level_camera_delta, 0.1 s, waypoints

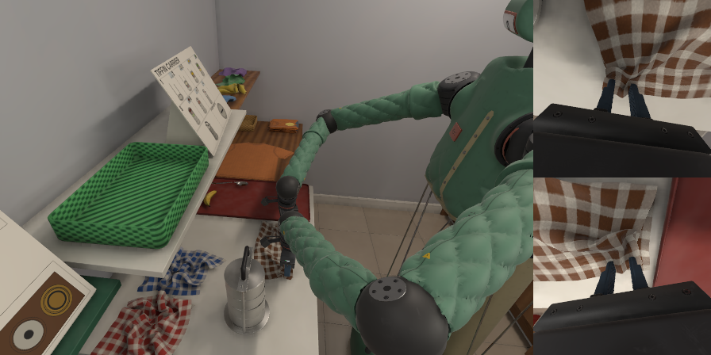R 91 813 871, 0 100 0, -9 0 100, 25. L 92 813 669, 0 100 0, 20 0 98, 25. Base. Camera 827, 1 54 84, 100 -2 0

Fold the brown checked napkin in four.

R500502501500500500495 L500502500500500500495 B500500499
